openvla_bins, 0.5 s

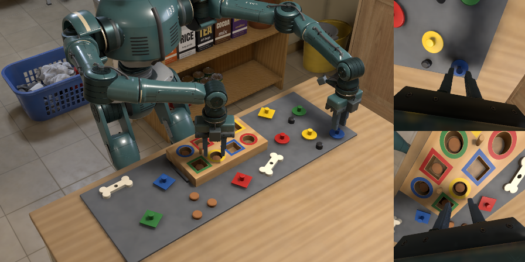R 51 60 1447, 2 76 65, 100 -2 0, 39. L 456 -23 1578, 2 76 65, 82 -38 43, 27. Base. Camera 1073, -2 -76 -65

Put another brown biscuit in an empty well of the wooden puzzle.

104 184 62 128 128 128 91 128 128 128 128 128 128 61 128 128 128
